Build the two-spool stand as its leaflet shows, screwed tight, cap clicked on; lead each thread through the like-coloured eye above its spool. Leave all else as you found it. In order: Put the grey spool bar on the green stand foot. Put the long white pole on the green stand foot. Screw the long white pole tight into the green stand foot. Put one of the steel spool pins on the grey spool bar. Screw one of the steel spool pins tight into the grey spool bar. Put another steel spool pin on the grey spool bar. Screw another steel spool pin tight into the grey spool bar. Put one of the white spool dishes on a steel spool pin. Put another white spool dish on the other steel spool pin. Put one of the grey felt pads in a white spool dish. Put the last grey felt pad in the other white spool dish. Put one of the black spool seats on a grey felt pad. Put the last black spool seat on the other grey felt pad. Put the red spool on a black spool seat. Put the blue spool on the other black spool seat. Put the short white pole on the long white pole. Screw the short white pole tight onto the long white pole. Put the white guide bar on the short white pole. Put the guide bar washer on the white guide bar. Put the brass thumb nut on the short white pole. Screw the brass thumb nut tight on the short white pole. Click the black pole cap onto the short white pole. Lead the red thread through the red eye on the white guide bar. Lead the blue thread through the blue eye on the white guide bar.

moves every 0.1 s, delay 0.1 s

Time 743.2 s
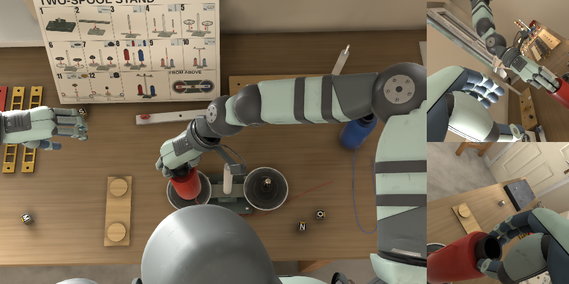C570 R481738322501600500404501472025t512522604i520560606m505559605r492536547e563653321 L433699325541590511412543479045t513489605i518432606m503432606r490431602e379668250

R501503498e498506501
R501503499e499506501
R501503499e498505501
R502503499e498504501
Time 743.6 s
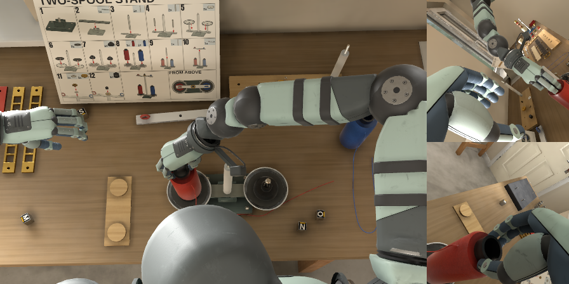C570 R481740322501600500404501472025t512522604i520560606m505559605r492536547e563655322 L433699325541590511412543479045t513489605i518432606m503432606r490431602e379668250

hold
R501498499
hold
L501499499
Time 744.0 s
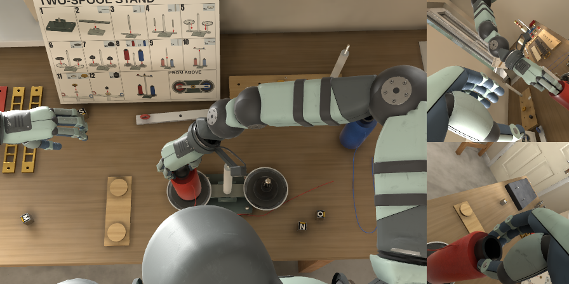C570 R481740322501600500404501472025t512522604i520560606m505559605r492536547e563655322 L433699325541590511412543479045t513489605i518432606m503432606r490431602e379668250

hold
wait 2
R502500498t505527490i498481494m500490497
Rt502513497i499491498m500495499
Rt499500500i500501500m500500501
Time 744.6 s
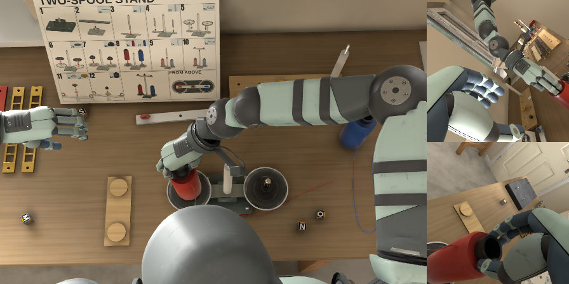C570 R481741322501600500404501472026t512522604i520560606m505559605r492536547e563655322 L433699325541590511412543479045t513489605i518432606m503432606r490431602e379668250

Rt499500500m500501500
Rt500500499i500501500
Ri500501500m500501499
Rt500499500i500502500m500502500
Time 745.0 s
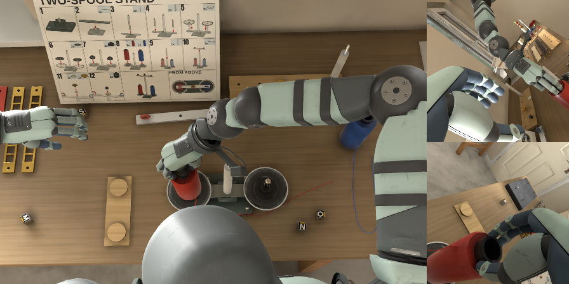C570 R481741322501600500404501472030t512519604i520562606m504561605r492536547e563655322 L433699325541590511412543479045t513489605i518432606m503432606r490431602e379668250

Rt500495500i500505500m500507500r500499501
Rt501489500i500508499m500510500r500499504
Rt501485500i500509500m501511501r500500505
Rt502487500i500506500r500500506
Rt501495500i500502500m501502500r500499505
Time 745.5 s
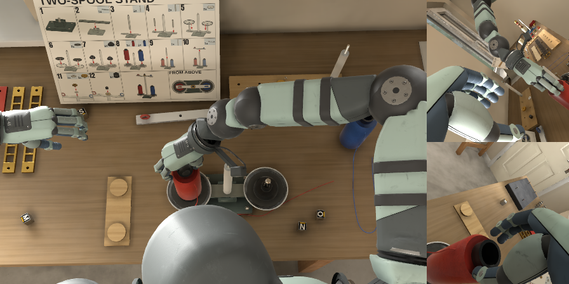C570 R481741322501600500404501472052t512507604i520571605m505572605r492535551e563655322 L433699325541590511412543479045t513489605i518432606m503432606r490431602e379668250

Rt500501501m500499500
Rt500504501r500499502
Rt500503500
hold
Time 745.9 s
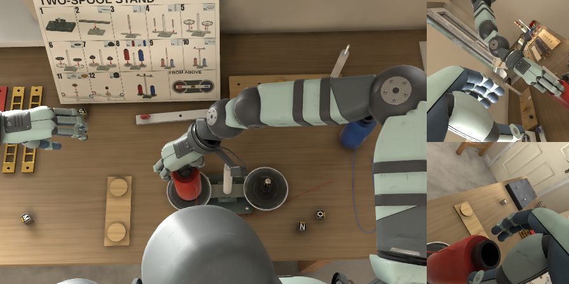C570 R481741322501600500404501472053t513506605i520572605m505572605r492534555e563655322 L433699325541590511412543479045t513489605i518432606m503432606r490431602e379668250

hold
R501490499
R503481500t500499500i500501500m500501500
R515479505
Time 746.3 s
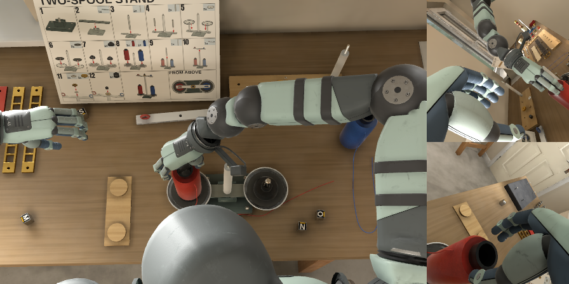C570 R481738322501600500404501472052t513507604i520572605m505572605r492534555e563655322 L433699325541590511412543479045t513489605i518432606m503432606r490431602e379668250

R528483511500501500500
R540492517
R547501519500501500500
R550505520500502500500e535503492
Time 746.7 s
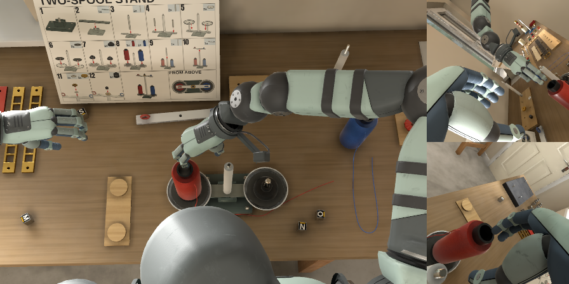C570 R493733328501600500404501473054t513506604i520572605m505572605r492534555e573649319 L433699325541590511412543479045t513489605i518432606m503432606r490431602e379668250

R550506518e533506491
R550508516500501500500
R550509515500501500500
R550510514
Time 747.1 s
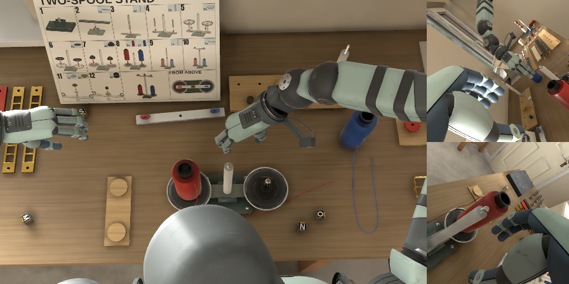C570 R514736335501600499403501475054t513506604i520572605m505572605r492534555e588651315 L433699325541590511412543479045t513489605i518432606m503432606r490431602e379668250

R550510513500501500500
R550511512
R551511512500501500500
R551510513
